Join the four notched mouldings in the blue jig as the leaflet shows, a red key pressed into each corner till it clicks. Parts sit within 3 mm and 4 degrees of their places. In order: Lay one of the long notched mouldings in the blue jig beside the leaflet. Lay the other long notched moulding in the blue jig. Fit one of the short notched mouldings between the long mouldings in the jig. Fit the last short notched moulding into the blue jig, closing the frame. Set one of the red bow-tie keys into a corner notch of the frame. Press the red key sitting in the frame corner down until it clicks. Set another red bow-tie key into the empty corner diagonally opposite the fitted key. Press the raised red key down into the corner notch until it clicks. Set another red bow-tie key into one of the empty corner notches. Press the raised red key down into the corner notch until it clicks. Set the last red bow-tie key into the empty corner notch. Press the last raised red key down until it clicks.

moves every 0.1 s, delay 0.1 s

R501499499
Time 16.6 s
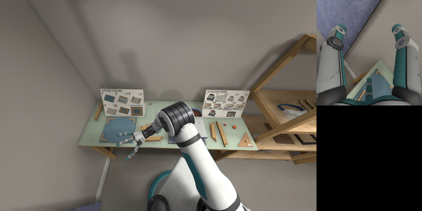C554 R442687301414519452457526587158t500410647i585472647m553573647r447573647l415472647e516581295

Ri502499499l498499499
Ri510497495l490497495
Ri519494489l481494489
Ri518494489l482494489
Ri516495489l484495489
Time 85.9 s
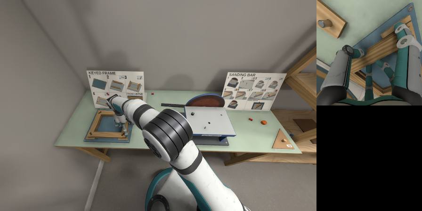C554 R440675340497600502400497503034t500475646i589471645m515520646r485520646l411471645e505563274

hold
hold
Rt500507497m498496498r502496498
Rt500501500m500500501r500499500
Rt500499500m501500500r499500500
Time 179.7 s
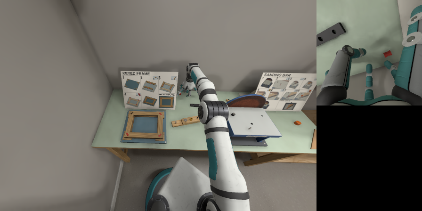C554 R562672410504600500484501599056t500474647i613464629m533545649r485521646l391465633e556594309

Rm507509498
Rm505507498
hold
hold
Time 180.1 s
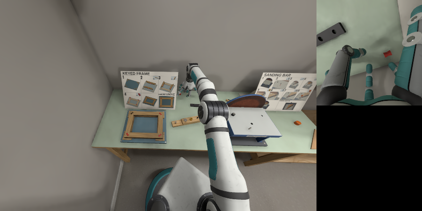C554 R562672410504600500484501599064t500474647i613464629m540555647r485521646l391465633e556594309

hold
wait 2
R499506498499500499500
R498513497
R499515497499500499500
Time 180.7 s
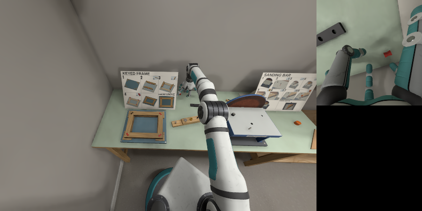C554 R561674410505600499484502599065t500474647i613464629m541556646r485521646l391465633e556596310

R500510497
R500506496
R500503494500499500500
R501500492500498500500
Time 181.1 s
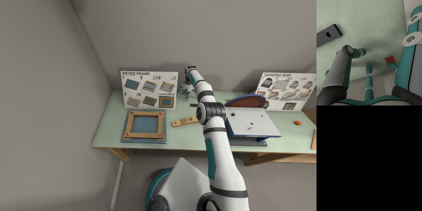C554 R561679409505600498484503599065t500474647i613464629m541556646r485521646l391465633e556596310

R503499492500496500500
R505498492500492500500
R506498493500488500500
R508499493500486500500
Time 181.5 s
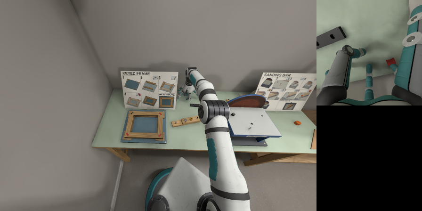C554 R563679407506600498475503597065t500474647i613464629m541556646r485521646l391465633e556590308

R510499492500485500500
R511499492500484500500
R510498493501483500500
R510498493500482500500
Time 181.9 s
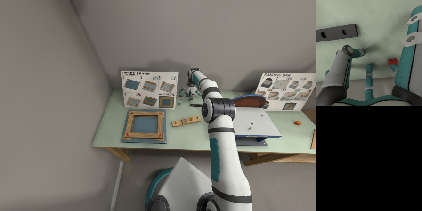C554 R567679404506600500454503589065t500474647i613464629m541556646r485521646l391465633e558585306

R511498494500482500500
R513499495500483500500
R513498496501483500500
R511498497500484500500
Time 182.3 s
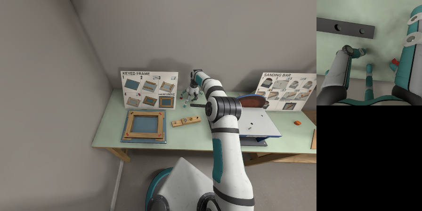C554 R572679403505600501432503573065t500474647i613464629m541556646r485521646l391465633e561582305

R510499497500486500500
R508499498500489500500
R506498499500492500500
R502497500
